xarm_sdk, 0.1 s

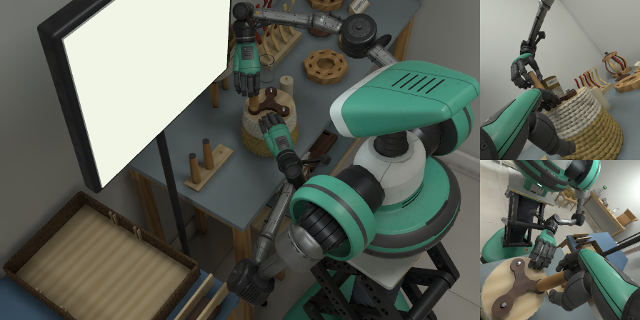R 539 -81 245, 1 0 -100, -73 68 0, 36, tips 15 21 124, 21 72 125, 4 72 125, -12 73 122, -28 74 109. L 443 -79 115, 64 -41 -65, -59 28 -76, 78, tips 15 0 124, 21 -93 125, 5 -93 125, -13 -94 121, -28 -95 107. Base. Camera -351 832 1506, 45 -43 -78, -72 -69 -4
right.set_servo_cartesian([538.6, -81.2, 245.3, -179.8, 0.3, -132.9])
right.set_gripper_position(323)
right.move_thumb(15.1, 20.5, 123.9)
right.move_index(21.4, 71.9, 125.3)
right.move_middle(4.1, 72.1, 125.2)
right.move_ring(-12.5, 73.2, 121.9)
right.move_little(-28.1, 74.5, 109.2)
left.set_servo_cartesian([442.7, -79.3, 115.2, -130.8, -3.8, -119.8])
left.set_gripper_position(690)
left.move_thumb(15.2, -0.3, 124.1)
left.move_index(21.3, -93.2, 124.9)
left.move_middle(4.5, -93.2, 125.1)
left.move_ring(-12.9, -94.3, 121.5)
left.move_little(-28.0, -95.4, 106.8)
base.move(0.0, 0.0, 0.0)

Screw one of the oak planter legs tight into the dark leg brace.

right.set_servo_cartesian([537.9, -79.0, 245.0, -180.2, 0.0, -116.4])
right.set_gripper_position(321)
right.move_thumb(15.0, 20.8, 123.9)
right.move_index(21.4, 72.0, 125.3)
right.move_middle(4.0, 73.0, 125.1)
right.move_ring(-12.5, 73.3, 121.9)
right.move_little(-28.0, 74.7, 109.2)
left.set_servo_cartesian([442.4, -78.0, 109.3, -131.8, -4.1, -119.8])
left.set_gripper_position(560)
left.move_thumb(15.2, 0.2, 124.7)
left.move_index(21.2, -92.5, 124.9)
left.move_middle(4.6, -79.3, 125.1)
left.move_ring(-13.0, -94.2, 121.5)
